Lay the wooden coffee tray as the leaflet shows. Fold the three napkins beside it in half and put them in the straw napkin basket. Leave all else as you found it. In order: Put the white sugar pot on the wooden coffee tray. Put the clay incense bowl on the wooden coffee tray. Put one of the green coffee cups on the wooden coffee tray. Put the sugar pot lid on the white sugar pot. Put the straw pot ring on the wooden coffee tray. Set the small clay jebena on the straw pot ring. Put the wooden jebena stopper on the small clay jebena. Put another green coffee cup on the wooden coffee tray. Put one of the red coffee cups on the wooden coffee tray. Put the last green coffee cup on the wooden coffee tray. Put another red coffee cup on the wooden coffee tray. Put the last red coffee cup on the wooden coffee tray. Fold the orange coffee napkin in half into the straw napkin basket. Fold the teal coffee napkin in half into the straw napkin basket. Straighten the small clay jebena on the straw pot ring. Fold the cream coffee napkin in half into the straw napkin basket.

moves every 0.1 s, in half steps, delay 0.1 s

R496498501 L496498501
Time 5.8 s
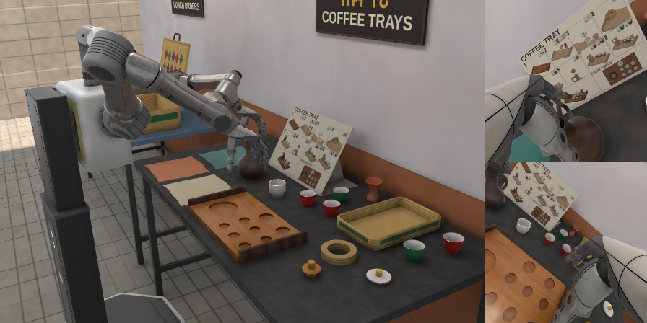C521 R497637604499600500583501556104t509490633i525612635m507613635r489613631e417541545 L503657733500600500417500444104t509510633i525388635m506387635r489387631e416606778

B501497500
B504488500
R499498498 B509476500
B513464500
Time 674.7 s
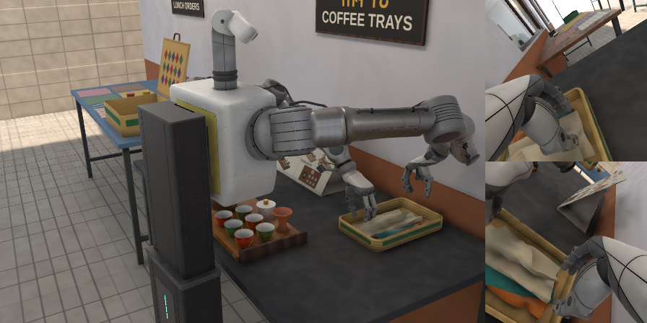C521 R643676626505599491450511586053t513516634i526586635m507586635r489543571e621587540 L592688607506599486440515579041t514478634i525421635m507421636r489457572e520604688

L497528497497498499500
L497522497
L497516499
L497510499
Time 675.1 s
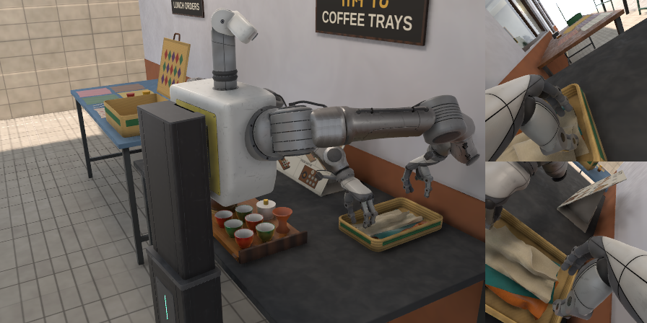C521 R643676626505599491450511586053t513516634i526586635m507586635r489543571e621587540 L591694607508598483439518577041t514478634i525421635m507421636r489457572e517612688

L497504499
L497500499
hold
hold
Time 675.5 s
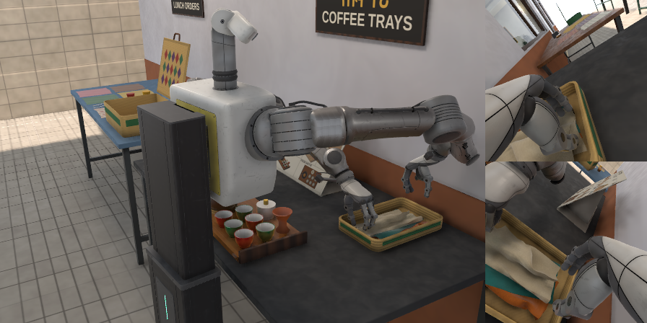C521 R643676626505599491450511586053t513516634i526586635m507586635r489543571e621587540 L591696607508598483439518577041t514478634i525421635m507421636r489457572e516614688

hold
hold
hold
L499498498
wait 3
L497500499
L497504499
L497508499
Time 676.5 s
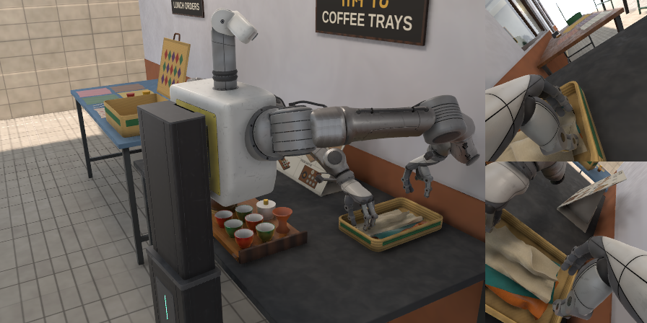C521 R643676626505599491450511586053t513516634i526586635m507586635r489543571e621587540 L592696607508598483439518578041t514478634i525421635m507421636r489457572e517614687

L497508499499500498500
L497510499
L498510501
L498510501
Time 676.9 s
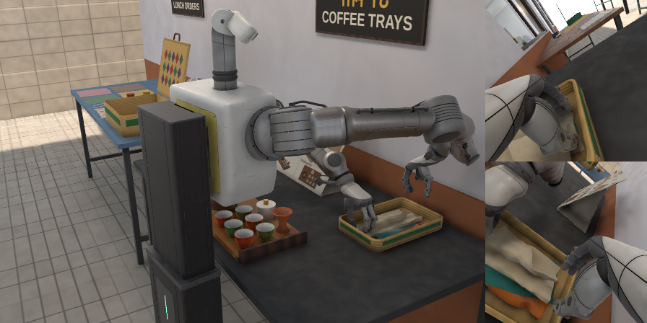C521 R643676626505599491450511586053t513516634i526586635m507586635r489543571e621587540 L592698607509598483440519578041t514478634i525421635m507421636r489457572e516616687

L498508501
L497506499
L497504499
L497504499
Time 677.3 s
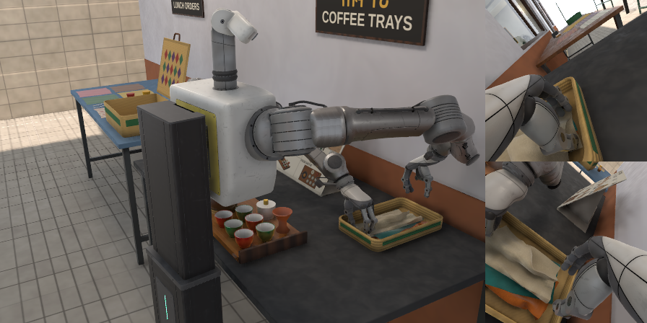C521 R643676626505599491450511586053t513516634i526586635m507586635r489543571e621587540 L592700607509598483440519577041t514478634i525421635m507421636r489457572e515618687

hold
hold
L501506496501500502500t499504500i500497500m500497500
L502508493503500503500t499509500i500493500m500493500
L502510493503502503500t498513500i500491500m500490500
